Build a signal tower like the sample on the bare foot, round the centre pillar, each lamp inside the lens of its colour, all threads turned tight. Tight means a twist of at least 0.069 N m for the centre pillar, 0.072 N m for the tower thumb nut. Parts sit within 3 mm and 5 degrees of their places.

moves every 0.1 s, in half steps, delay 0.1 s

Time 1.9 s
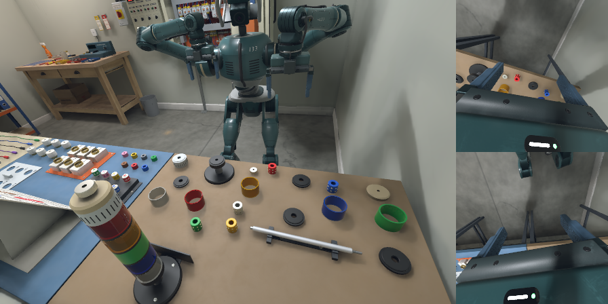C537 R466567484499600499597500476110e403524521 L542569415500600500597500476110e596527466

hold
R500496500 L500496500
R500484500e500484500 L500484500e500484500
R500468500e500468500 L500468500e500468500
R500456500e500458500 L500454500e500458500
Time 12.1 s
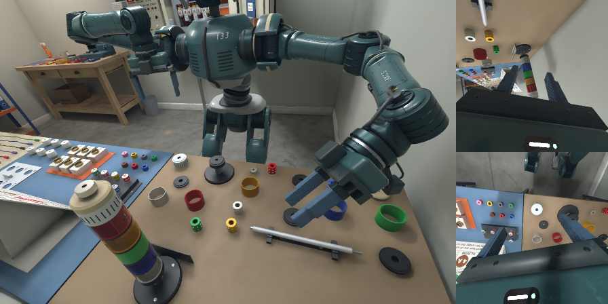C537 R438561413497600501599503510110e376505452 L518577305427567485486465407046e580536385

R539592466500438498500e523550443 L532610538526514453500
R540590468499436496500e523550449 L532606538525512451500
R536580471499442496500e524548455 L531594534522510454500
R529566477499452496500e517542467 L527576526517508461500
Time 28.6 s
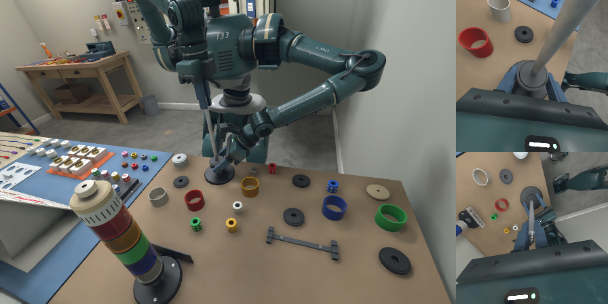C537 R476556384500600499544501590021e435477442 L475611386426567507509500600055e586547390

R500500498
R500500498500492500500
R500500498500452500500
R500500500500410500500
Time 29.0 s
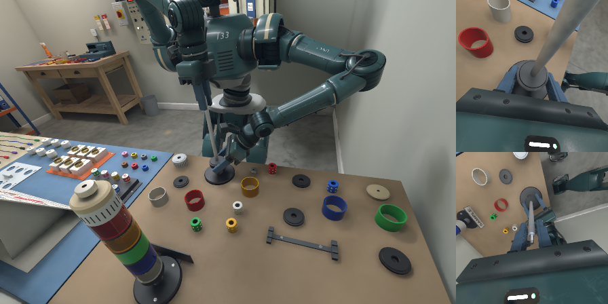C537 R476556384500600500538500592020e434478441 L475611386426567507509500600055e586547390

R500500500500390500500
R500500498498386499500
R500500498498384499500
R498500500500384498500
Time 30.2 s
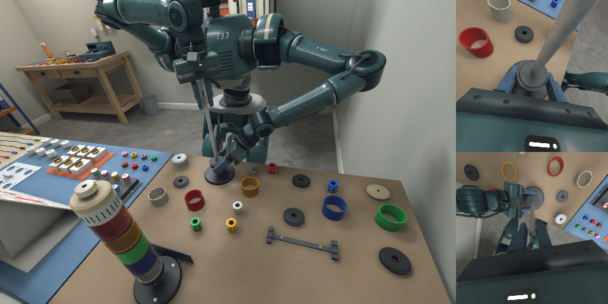C537 R476556384500600500414500449020e417496429 L475611385426567507509500600055e586547390

R500500500498384499500e489522490
R498500500498386500500
R500500498500386498500
R500500498500384498500
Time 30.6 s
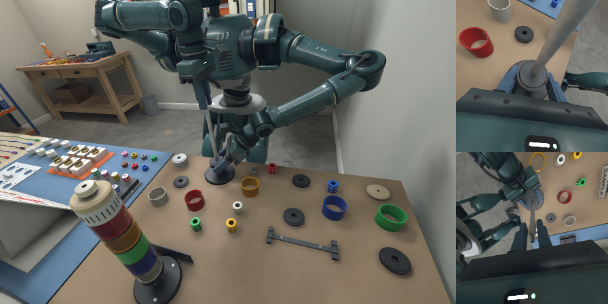C537 R476556384500600499482499402020e415501427 L475611385426567507509500600055e586547390

R498500499498384499500
R498500500498384500500e496518493
R500502500500386500500
R502502500500384498500
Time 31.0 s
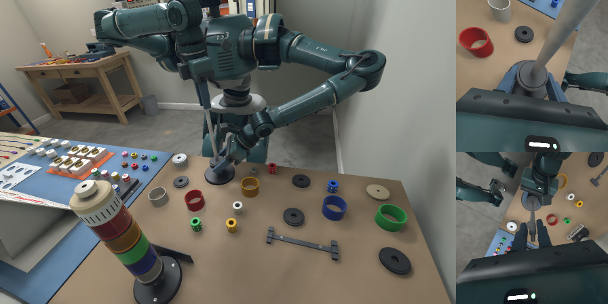C537 R476556384500600500562500422020e414506425 L475611385426567507508500600055e586547390

R500502498498384499500
R498500499498386499500e501514494
R500500500498384500500
R500500500498384500500
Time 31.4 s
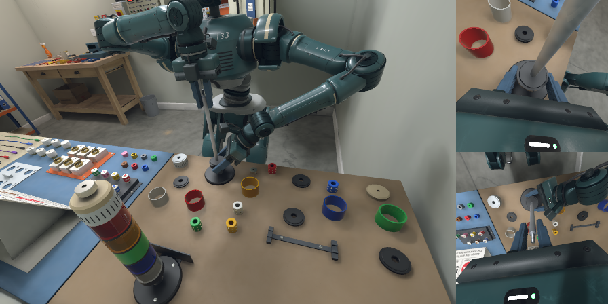C537 R476556384500600500600500494020e413510424 L475611385426567507508500600055e586547390

R500500500500384500500
R500500498500394498480
R500500498500432498500
R498500500500474500500
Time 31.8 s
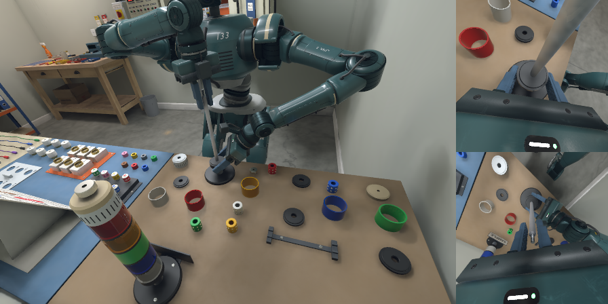C537 R476556384500600500574500567014e413514423 L475611385426567507509500600055e586547390

hold
R500500500500508500500
R500500500502548500500
R500500500502592500500e499482506
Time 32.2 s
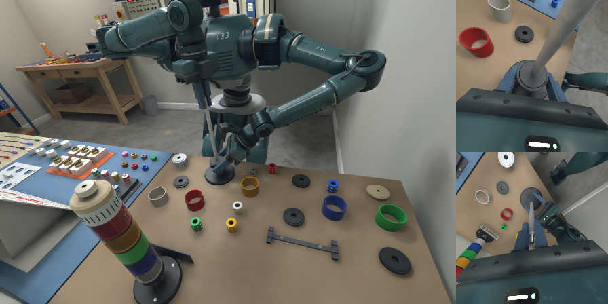C537 R476556384499600499572501569011e413514423 L475611385426567507509500600055e586547390

R500500500502614500500
R498500500504618499500
R498500500504618499500
R500502500504620499500
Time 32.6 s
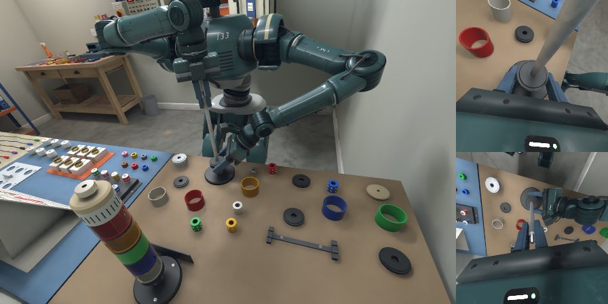C537 R476556384500600499600500490011e413509424 L475611385426567507508500600055e586548390

R500502500502620500500
R500502500502618501500e504474509
R498502500502618501500
R498502500502618501500
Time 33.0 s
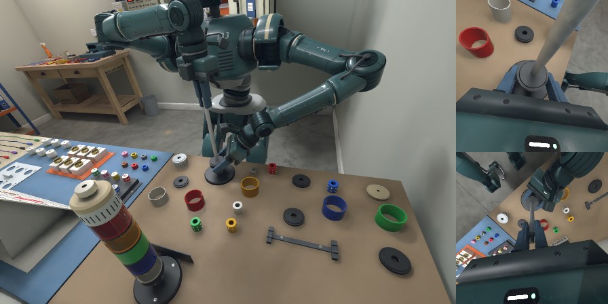C537 R476556384500600500565500424011e414506425 L475611385426567507509500600055e586547390

R498502500502618501500
R498502500502618501500
R498502500502620501500
R497502503504618501500e511472512
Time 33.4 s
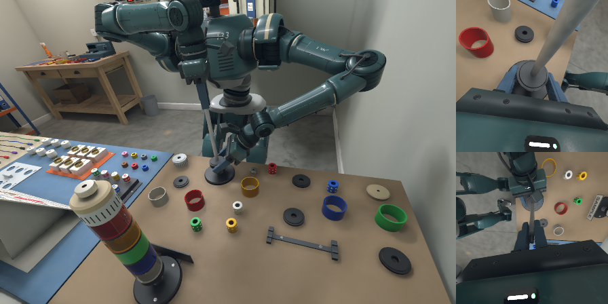C537 R476556384500600499473499404011e415500428 L475611385426567507509500600055e586547390

R497502503504618501500
R499502502504618501500
R499502504504618501500 L497500497
R501502504504618501500
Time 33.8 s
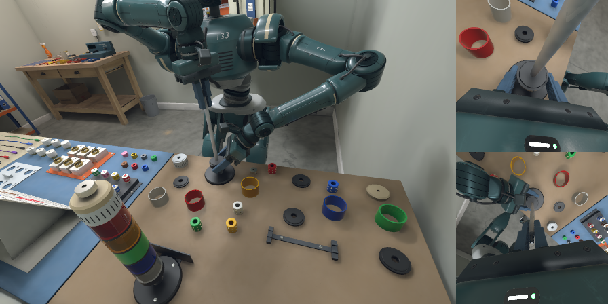C537 R476556384500600499409499458011e418494431 L475611385426567507509500600055e586547390

R501504504504618501500
R500504502504618499500e523470517
R501504504504618499500
R501504504502618501500
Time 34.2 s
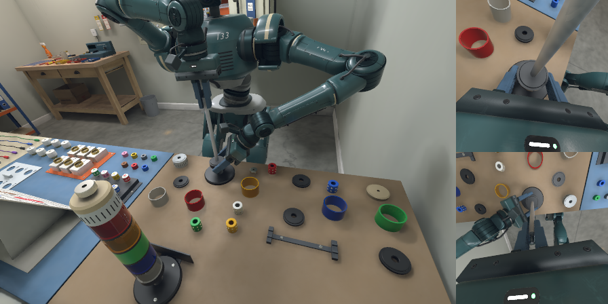C537 R476556384500600499410500543011e422487434 L475611385426567507509500600055e586548390

R501504504502618501500
R501504504502618501500
R501504504502618501500
R500504502502618501500
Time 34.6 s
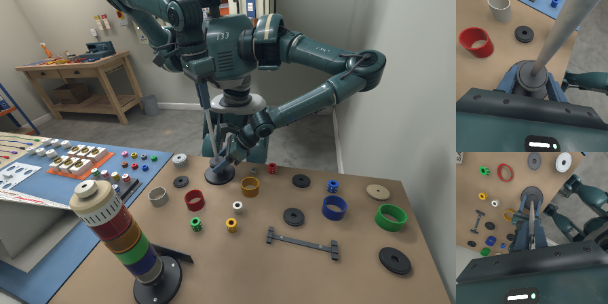C537 R476556384500600499475501597011e428482438 L475611385426567507509500600055e586548390

R500506502502618501500
R500506502504610501500
R500506502504570501500
R500506502502526501500
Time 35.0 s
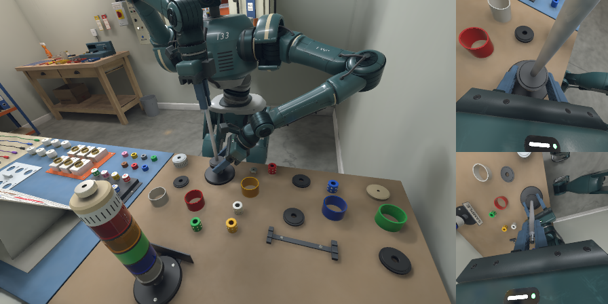C537 R476556384501600499553501585011e434478442 L475611385426567507509500600055e586548390

hold
hold
R500506502502498501510
R500506502502498501509
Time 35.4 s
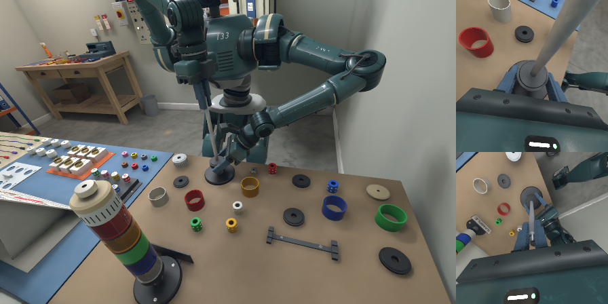C537 R476556384500600499557501582011e435478442 L475611385426567507509500600055e586548390

hold
hold
R500498500502492500500
R500500500500452498500
